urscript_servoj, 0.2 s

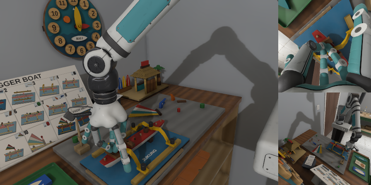R joints -36 30 102 0 48 127, 493 318 102, 1 0 -100, 0 -100 0, 0, tips 0 -6 145, 94 -30 144, 6 4 149, -6 4 149, -97 -32 141. Torso joints 661. Base. Camera 119 589 432, 64 -69 -35, -75 -66 -6
servoj([-0.6353, 0.5271, 1.7759, -0.0074, 0.8335, 2.2137])
rq_move(255)
set_thumb([0.000, -0.006, 0.145])
set_index([0.094, -0.030, 0.144])
set_middle([0.006, 0.004, 0.149])
set_ring([-0.006, 0.004, 0.149])
set_little([-0.097, -0.032, 0.141])
set_torso([0.661])
set_base([0.000, 0.000, 0.0000])

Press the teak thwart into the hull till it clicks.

servoj([-0.6349, 0.5416, 1.7830, 0.0021, 0.8177, 2.2071])
set_thumb([0.000, -0.008, 0.144])
set_index([0.102, -0.033, 0.138])
set_middle([0.003, 0.006, 0.148])
set_ring([-0.004, 0.006, 0.148])
set_little([-0.099, -0.032, 0.140])
set_torso([0.659])
set_base([0.000, 0.000, 0.0003])
